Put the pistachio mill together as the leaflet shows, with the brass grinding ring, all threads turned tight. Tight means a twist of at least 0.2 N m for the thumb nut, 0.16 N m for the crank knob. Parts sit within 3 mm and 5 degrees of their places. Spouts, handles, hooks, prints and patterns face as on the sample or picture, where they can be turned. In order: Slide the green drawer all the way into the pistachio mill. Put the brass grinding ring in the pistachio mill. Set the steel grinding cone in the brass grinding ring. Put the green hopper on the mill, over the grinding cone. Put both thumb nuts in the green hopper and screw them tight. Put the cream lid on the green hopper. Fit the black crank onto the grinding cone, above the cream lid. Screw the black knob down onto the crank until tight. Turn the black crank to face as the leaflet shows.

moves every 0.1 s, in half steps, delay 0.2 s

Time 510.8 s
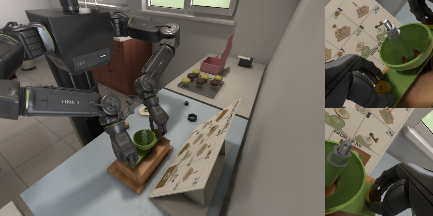C538 R477618329500600500560500420018t509522604i520553605m505551605r491536547l482535543e402541315 L499618362499600500429499570032t516484605i520439606m504440605r492465549l482465544e510543444

Lr500500502
Lr500500502
Ll500500501
L500498503r500500501
Lt499494500i500507500m500506500l500499501
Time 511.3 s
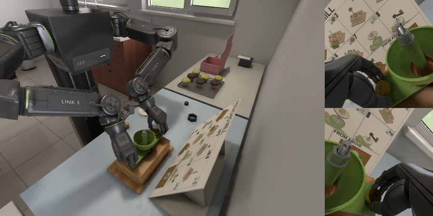C538 R477618329500600501560501420018t509522604i520553605m505551605r491536547l482535543e403541315 L499618362500600499413500549033t513483605i520438606m505438606r492466554l482468549e507545439

hold
Lt500494500i500507500m500506500
Lt500500499i500507500m500506500
Li500507499m500501499
Rt517531486m500489495 Lt501484496i499508497m500507497r500500499
Lt503469490i498513495m499513494r500500497l500500498
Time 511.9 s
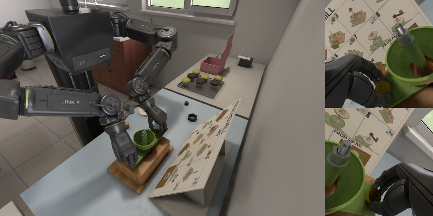C538 R477618329500600501560501420018t509522604i520553605m505551605r491536547l482535543e402541315 L499618362500600499413500549023t512480605i520445606m505444606r492466555l482467550e507545439

Lt505460481i497518492m499518491
L500498503502506501500t504465484i497517493m499516492l501500498
L502498504502520501500r500500498l501499498
L503498502500534500500t504464482i497519492m499517492r500500498
L502498504499542502500r500500498l500500498
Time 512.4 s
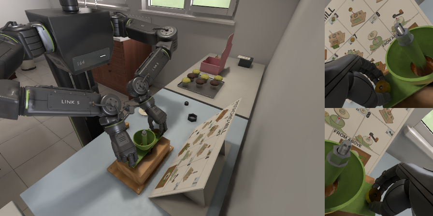C538 R477618329500600501560501420018t510522604i520553605m505552605r491536547l482535543e403541315 L499618362500600500413500549019t513478604i520447606m506446605r492466553l482467548e507545439

L503498502499544502500r500500498l500500498e513486523
L500498503500546500500r500500498
L503498502500546500500
L503498502500546500500t499464482i494517493r500499498l500499498
L503498502497546500500
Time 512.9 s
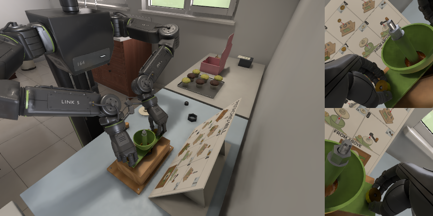C538 R477618329500600500560500420018t510522604i520553605m505552605r491536547l482535543e402541315 L499618362500600500428500570017t517477604i523449605m506446605r492466549l482466545e510543443

L505498504498548499500
L505498504498540499500t496465482i497518492r499499499
hold
L504498505t492465483r500499499
hold
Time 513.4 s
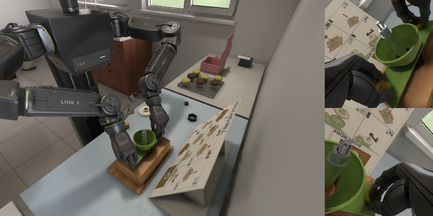C538 R477618329500600500560500420018t510522604i520553605m505552605r491536547l482535543e402541315 L499618362500600500453500588017t521477604i518447605m505447605r492465547l482465543e512542448

Lt490465482m499514493r500499500
hold
Lt489465482
Lt496482494i500510497m501508497
L506496505t501500500i500501500m501500500
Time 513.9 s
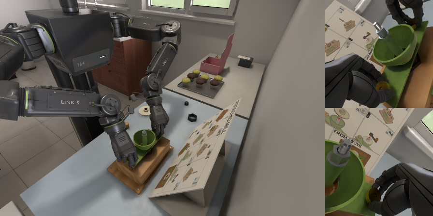C538 R477618329500600500560500420018t510522604i520553605m505552605r491536547l482535543e402541315 L498618362500600500458500591016t520476604i517447605m503448605r492464547l482465543e512541449

Lt501501500i500499500m501499500
L502498504t499501500i499499500m501498500e499490494
Lt498501500i499499500m501498500e498492496
Lt498502500i499498500m500497500
Lt495508500i501492499m500491500r500502502l500500502
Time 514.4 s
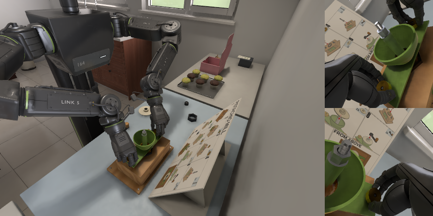C538 R477618329500600500560500420018t510522604i520553605m505552605r491536547l482535543e402541315 L499618362500600500458500591021t523479604i517445606m504446605r492464547l482465543e512541449

Lt491510500i502489499m501490500r500501503l500501503
Lt492507500i502492500r500501504l500501505
Lt495502500i502497500l500501504
Ll500500502
Lr500500502l500500501
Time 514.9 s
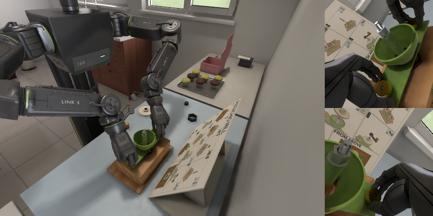C538 R477618329500600500560500420018t510522604i520553605m505552605r491536547l482535543e402541315 L499618362500600500458500591041t514488604i519434605m505435605r492465551l482466547e512540448

Lt500499500l500500501
L500498503
Lr500500502l501500501
L498498503
L498494503
L498488503r500501501l500501501
L502476504
L505464506
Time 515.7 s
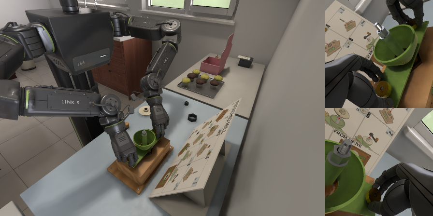C538 R477618329500600500560500420018t510522604i520553605m505552605r491536547l482535543e402541315 L498617362500600500458500591040t513487604i520435605m505435605r492465555l482467550e512540448

L511452509
L514446511
L517448511
L517460511
L513472510
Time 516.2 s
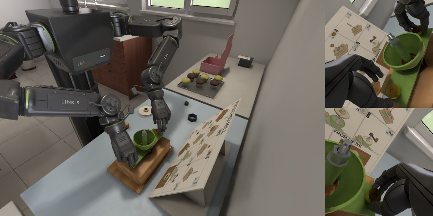C538 R477618329500600500560500420018t510522604i520553605m505552605r491536547l482535543e402541315 L500610363500600500458500591040t513487604i520435605m505435605r492466555l482468550e513536450

hold
hold
hold
hold
Rt512524491i497487495m499491496 L499502512499504502500t500503500i500497500m500497500e500494503
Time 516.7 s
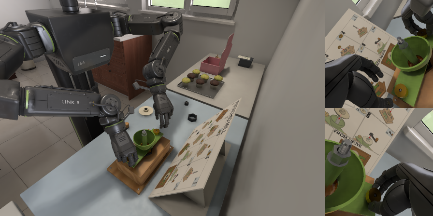C538 R477618329500600500560500420018t510522604i520553605m505552605r491536547l482535543e402541315 L502605364500600500458500591040t513487604i520435605m505435605r492466555l482468550e513532453

R504496505t505508498i499495499m500497499 L494506524499510502500i500496500m500496500
Rt500499500i500501500m500501500 L488512544500520500500
Rt501499500 L483518565500528500500
R499496504t502499500i500502500m500501500 L477524586500538500500
Rt502499500i500503500m500502500 L471530602500544500500
R498492503t502496500i500506500m500507500r500499501l500499501 L467534611502550501500
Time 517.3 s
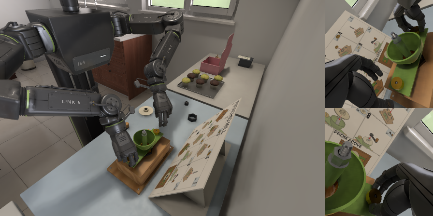C538 R477618329500600500560500420022t508519604i520554605m505554605r491536547l482535543e403541315 L501607369500600500466500594046t513490604i520431605m505431605r492466555l482468550e514532457

R499484502t503491500i500510500m501513499r500498503 L466538615502552501500e507494582
R497470500t502494500r500499505l500498504 L466540615500554503500e503498581
R492458497t501498500m500505500 L465542617500554503500e501508587
R483446492499496502500r500500502 L465542617500554503500e497520589
R474436488500488500500r500500502l501500501 L465542617500554500500e494518586
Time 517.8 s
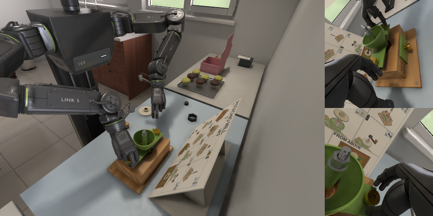C538 R477616329500600500560500420040t512512604i520564605m505566605r491534550l481534544e402540315 L495614390500600500498500600047t513490604i520431605m505431605r492466555l482468550e517532474

R462434481500476500500l501500501 L466542615500552500500e490516578
R448434475500462500500t501500500r500500502l501500501 L466542613500552500500e488512571
R438438469500448500500r500500502l500500501 L469540602500548500500e486516567
R432442467500438500500l500500501 L471534589500544500500
R429444468500432500500l500500501 L478526571502534501500e487530556
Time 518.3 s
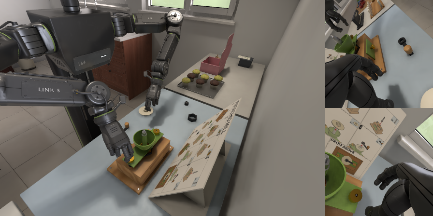C538 R472604326500600500568500427041t512513604i520566605m505566605r491534553l482533548e390534313 L489622412500600500533500594047t513490604i520431605m505431605r492466555l482468550e516536492

R429444468500428500500r500500501l500500501 L484518551502524501500e487530543
R429442468500426500500l500500501 L490512530502514501500
R429442468500426500500 L493506515500508500500
R429442468501426498500
R429444468501428498500 L498500503
